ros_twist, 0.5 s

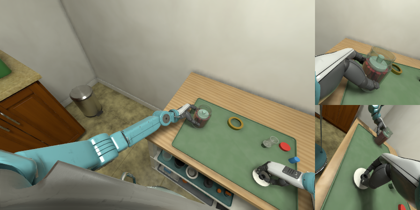R 312 -386 31, 0 0 -100, 64 77 0, 6, tips 15 31 124, 16 62 125, 7 43 66. L 518 -96 61, 1 -87 -50, -100 -1 1, 72, tips 15 -5 125, 21 -93 128, 4 -90 126. Base. Camera 109 19 641, 59 15 -79, 25 -97 0

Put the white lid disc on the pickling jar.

right_twist: {linear: {x: 0.059, y: 0.078, z: 0.156}, angular: {x: -0.01, y: 0.01, z: -0.07}}
right_gripper: {position: 0.000}
right_thumb: {thumb_x: 0.000, thumb_y: 0.000, thumb_z: 0.000}
right_index: {index_x: 0.000, index_y: 0.000, index_z: 0.000}
right_middle: {middle_x: 0.000, middle_y: 0.002, middle_z: -0.003}
left_twist: {linear: {x: 0.000, y: 0.000, z: 0.000}, angular: {x: 0.00, y: 0.00, z: 0.00}}
left_gripper: {position: 0.057}
left_thumb: {thumb_x: 0.000, thumb_y: 0.004, thumb_z: 0.000}
left_index: {index_x: 0.000, index_y: -0.003, index_z: 0.000}
left_middle: {middle_x: 0.000, middle_y: 0.000, middle_z: 0.000}
cmd_vel: {linear: {x: 0.000, y: 0.000}, angular: {z: 0.000}}
